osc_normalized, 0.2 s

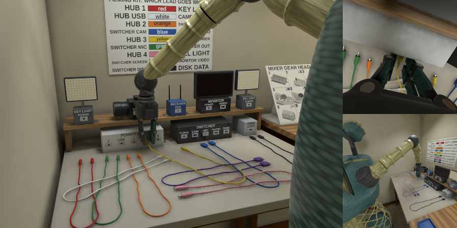R 860 -139 54, 1 0 -100, -39 -92 0, 24. Base. Camera 21 451 431, 73 -63 -26, -65 -76 -1

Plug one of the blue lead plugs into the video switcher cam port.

[-0.136, 0.057, 0.106, -0.002, -0.005, -0.001, 0.51, 0.000, 0.000, 0.000]
